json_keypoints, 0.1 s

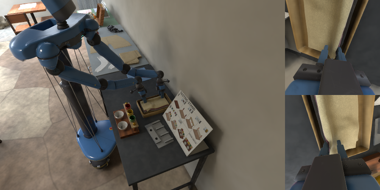R 528 200 874, 30 -9 -95, 66 -70 27, 30. L 657 320 874, 19 -20 -96, -66 70 -28, 30. Base. Camera 1004 -844 2015, -31 66 -68, 92 40 -3
{"right": {"points": [492.7, 210.5, 987.8, 511.8, 217.3, 866.8, 545.0, 182.1, 880.6]}, "left": {"points": [634.0, 345.0, 989.0, 640.1, 337.9, 866.8, 673.2, 303.1, 880.6]}, "base": [0.0, 0.0, 0.000]}

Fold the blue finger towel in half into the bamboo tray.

{"right": {"points": [490.9, 211.4, 995.4, 509.9, 218.2, 874.5, 543.2, 182.9, 888.2]}, "left": {"points": [632.9, 345.0, 996.8, 639.0, 339.4, 874.6, 672.1, 304.5, 888.0]}, "base": [-0.1, 0.1, 0.000]}
